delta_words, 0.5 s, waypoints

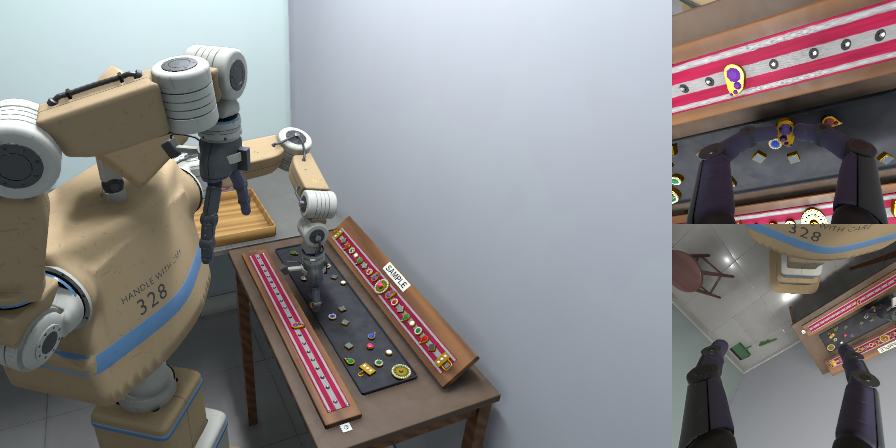R -156 407 712, 0 100 0, 22 0 98, 126, tips 0 -74 146, 0 74 147. L -42 903 1168, 1 100 0, -19 0 98, 15, tips 0 18 130, 0 -14 131. Base. Camera 947, 1 49 87, 100 -2 0

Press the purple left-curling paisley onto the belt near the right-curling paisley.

R right 0 L left 80 down 5 away 19 ccw 31 close 15t500491494i500513493 B500500500
